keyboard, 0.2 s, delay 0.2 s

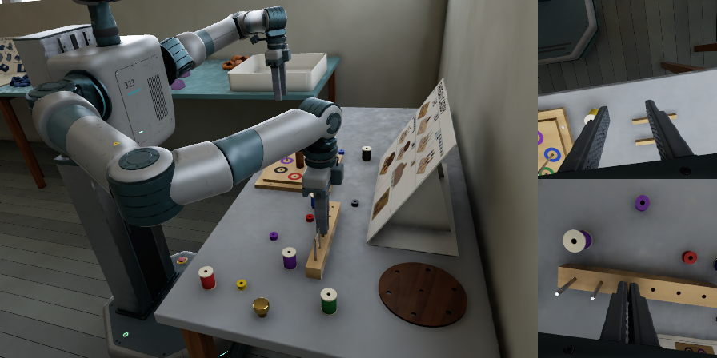R 70 525 673, 0 100 0, 33 0 94, 4. L 2 422 1337, 0 100 -1, 33 0 94, 52. Base. Camera 583, -5 50 86, 100 10 0

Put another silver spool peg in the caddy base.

R> r21 w1 x4
